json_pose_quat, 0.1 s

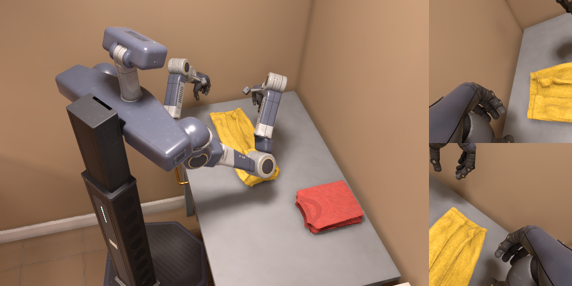R 551 -131 991, 0 0 -100, 57 82 0, 34, tips 15 22 124, 21 71 126, 4 71 125, -13 72 121, -27 74 109. L 468 110 968, 0 0 -100, -100 -6 0, 34, tips 15 -22 124, 21 -71 126, 4 -71 126, -13 -72 122, -27 -74 109. Base. Camera -564 -877 2180, 51 45 -73, 66 -75 0
{"right": {"position": [0.551, -0.131, 0.991], "rotation": [0.003, -0.300, -0.954, 0.000], "gripper": 0.034, "thumb": [0.015, 0.022, 0.124], "index": [0.021, 0.071, 0.126], "middle": [0.004, 0.071, 0.125], "ring": [-0.013, 0.072, 0.121], "little": [-0.027, 0.074, 0.109]}, "left": {"position": [0.468, 0.110, 0.968], "rotation": [0.002, 0.728, -0.686, 0.000], "gripper": 0.034, "thumb": [0.015, -0.022, 0.124], "index": [0.021, -0.071, 0.126], "middle": [0.004, -0.071, 0.126], "ring": [-0.013, -0.072, 0.122], "little": [-0.027, -0.074, 0.109]}, "base": [0.000, 0.000, 0.000]}

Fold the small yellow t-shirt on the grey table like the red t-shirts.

{"right": {"position": [0.564, -0.104, 0.978], "rotation": [0.000, -0.242, -0.970, 0.003], "little": [-0.028, 0.074, 0.109]}, "left": {"position": [0.477, 0.106, 0.958], "rotation": [-0.002, 0.748, -0.663, 0.001], "gripper": 0.033, "ring": [-0.013, -0.071, 0.122]}}
